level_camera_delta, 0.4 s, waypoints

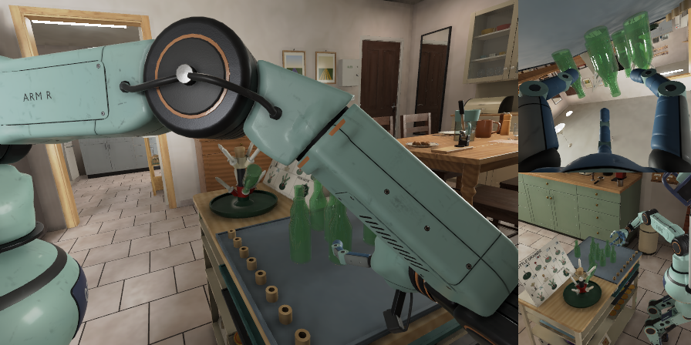R 182 238 423, -14 21 97, -66 -75 6, 84, tips 0 -51 147, 43 25 147, -43 25 147. Base. Camera 344, -1 23 97, 100 6 0

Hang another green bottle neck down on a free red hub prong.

R488517574500500500501t500500500i501500500m499500500
